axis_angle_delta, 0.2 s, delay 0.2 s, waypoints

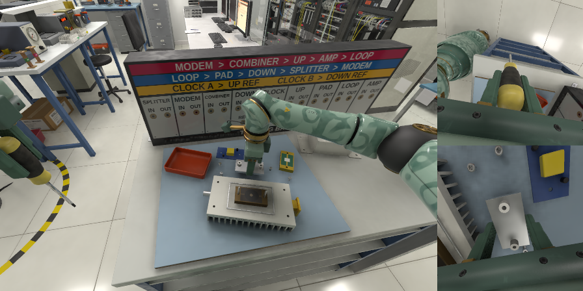R 516 -156 45, -2 0 -100, 96 -26 -2, 49. L 394 291 264, 0 0 -100, 100 4 0, 29. Base. Head -7 44. Camera 162 -10 492, 71 -9 -70, -12 -99 0

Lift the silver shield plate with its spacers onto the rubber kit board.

right position: 0.2 -0.1 -1.9; rotation: -0.03 -0.70 0.71 0.9; gripper: 3.9
left position: -0.1 0.0 0.1; rotation: 0.27 -0.05 0.96 0.6; gripper: 0.0
base: 0.0 0.1 0.0
